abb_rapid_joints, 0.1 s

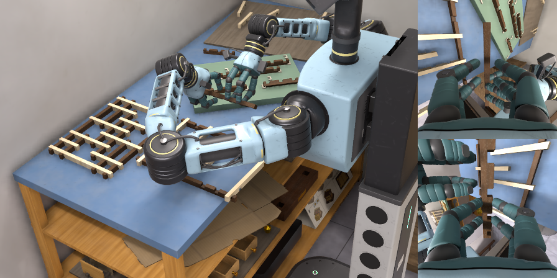R joints 57 48 -53 129 -87 68 -18, 366 -4 971, 0 71 -70, 0 -70 -71, 12, tips 19 -14 130, 19 14 130, -19 14 130, -19 -15 130. L joints 83 51 -77 113 -67 60 -33, 429 25 988, -1 -71 -71, 1 -71 71, 23, tips 19 19 131, 19 -20 131, -19 -19 131, -19 19 131. Torso joints 625. Base. Camera -421 1205 1911, 48 -64 -60, -83 -56 -6
T_ROB_R: MoveAbsJ [57.0,47.5,-53.1,128.8,-87.2,68.4,-18.1], vmax, fine, tool0;
T_ROB_R: g_MoveTo 12.1;
T_ROB_R: Set_thumb [18.6,-14.0,130.2];
T_ROB_R: Set_index [18.6,14.3,130.4];
T_ROB_R: Set_middle [-18.6,13.8,130.1];
T_ROB_R: Set_ring [-18.6,-14.6,130.2];
T_ROB_L: MoveAbsJ [83.5,51.1,-77.0,113.5,-67.1,59.9,-32.9], vmax, fine, tool0;
T_ROB_L: g_MoveTo 23.1;
T_ROB_L: Set_thumb [18.6,19.5,130.9];
T_ROB_L: Set_index [18.6,-19.9,131.2];
T_ROB_L: Set_middle [-18.6,-19.2,131.1];
T_ROB_L: Set_ring [-18.6,19.2,130.9];
Set_torso [625.3];
Set_base [0.0,0.0,0.0];

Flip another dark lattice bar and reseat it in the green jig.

T_ROB_R: g_MoveTo 0.0;
T_ROB_R: Set_thumb [18.6,-2.0,125.6];
T_ROB_R: Set_index [18.6,-4.6,122.3];
T_ROB_R: Set_middle [-18.6,-4.0,122.4];
T_ROB_R: Set_ring [-18.6,2.8,122.6];
T_ROB_L: MoveAbsJ [82.3,48.4,-78.7,113.1,-70.0,57.6,-31.5], vmax, fine, tool0;
T_ROB_L: g_MoveTo 23.0;
T_ROB_L: Set_thumb [18.6,20.0,130.9];
T_ROB_L: Set_index [18.6,-19.6,130.4];
Set_base [0.0,0.1,0.0];
